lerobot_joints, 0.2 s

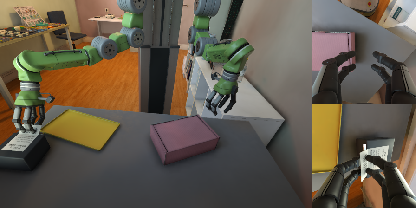R joints 57 1 66 28 45 -87 -18, 457 -634 87, 46 -13 -88, 85 -23 48, 0, tips 18 -4 146, 18 11 147, -18 11 146, -18 -5 145. L joints -8 -15 84 39 53 -139 -19, 506 136 144, 0 0 -100, -17 99 0, 40, tips 19 28 147, 18 -28 147, -18 -28 146, -18 28 147. Torso joints 674. Base. Camera 987 -276 541, -80 21 -57, 21 98 6
{"right_j1.pos": 57.2, "right_j2.pos": 1.3, "right_j3.pos": 65.5, "right_j4.pos": 28.0, "right_j5.pos": 44.8, "right_j6.pos": -87.5, "right_j7.pos": -18.2, "right_grip.pos": 0, "right_thumb_x.pos": 18.2, "right_thumb_y.pos": -3.9, "right_thumb_z.pos": 145.7, "right_index_x.pos": 18.4, "right_index_y.pos": 11.3, "right_index_z.pos": 146.6, "right_middle_x.pos": -18.4, "right_middle_y.pos": 11.0, "right_middle_z.pos": 146.3, "right_ring_x.pos": -18.4, "right_ring_y.pos": -5.4, "right_ring_z.pos": 145.4, "left_j1.pos": -8.0, "left_j2.pos": -14.8, "left_j3.pos": 84.4, "left_j4.pos": 39.0, "left_j5.pos": 53.3, "left_j6.pos": -138.9, "left_j7.pos": -19.1, "left_grip.pos": 32, "left_thumb_x.pos": 18.9, "left_thumb_y.pos": 28.0, "left_thumb_z.pos": 146.7, "left_index_x.pos": 18.4, "left_index_y.pos": -27.8, "left_index_z.pos": 146.7, "left_middle_x.pos": -18.4, "left_middle_y.pos": -28.1, "left_middle_z.pos": 146.3, "left_ring_x.pos": -18.4, "left_ring_y.pos": 27.6, "left_ring_z.pos": 146.8, "t1.pos": 674.2, "forward.pos": 0.0, "left.pos": 0.0, "turn_left.pos": 0.0}

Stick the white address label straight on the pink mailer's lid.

{"right_j1.pos": 57.2, "right_j2.pos": 1.3, "right_j3.pos": 65.5, "right_j4.pos": 27.9, "right_j5.pos": 44.7, "right_j6.pos": -87.6, "right_j7.pos": -18.2, "right_grip.pos": 0, "right_thumb_x.pos": 18.2, "right_thumb_y.pos": 1.0, "right_thumb_z.pos": 144.2, "right_index_x.pos": 18.4, "right_index_y.pos": -1.7, "right_index_z.pos": 141.6, "right_middle_x.pos": -18.4, "right_middle_y.pos": -1.0, "right_middle_z.pos": 142.3, "right_ring_x.pos": -18.4, "right_ring_y.pos": 0.8, "right_ring_z.pos": 143.2, "left_j1.pos": -8.0, "left_j2.pos": -14.8, "left_j3.pos": 84.4, "left_j4.pos": 39.0, "left_j5.pos": 53.3, "left_j6.pos": -138.9, "left_j7.pos": -19.1, "left_grip.pos": 32, "left_thumb_x.pos": 18.9, "left_thumb_y.pos": 28.0, "left_thumb_z.pos": 146.7, "left_index_x.pos": 18.4, "left_index_y.pos": -28.5, "left_index_z.pos": 146.7, "left_middle_x.pos": -18.4, "left_middle_y.pos": -28.4, "left_middle_z.pos": 146.3, "left_ring_x.pos": -18.4, "left_ring_y.pos": 27.6, "left_ring_z.pos": 146.8, "t1.pos": 674.2, "forward.pos": 0.0, "left.pos": 0.0, "turn_left.pos": 0.0}
